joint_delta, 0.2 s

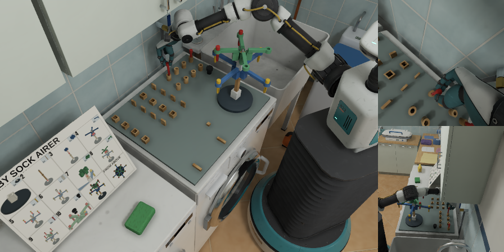R joints -33 133 68 130 -41 42, 546 -610 967, -4 23 -97, 65 -73 -20, 10, tips 15 35 125, 24 59 126, 7 60 125, -10 40 60, -21 40 55. Torso joints 232. Base. Camera 853 443 1901, -22 -57 -79, -93 36 0

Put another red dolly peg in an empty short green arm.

R528522524506458515490t501509498i499496499m500496498r500500497l500500499 B500500500
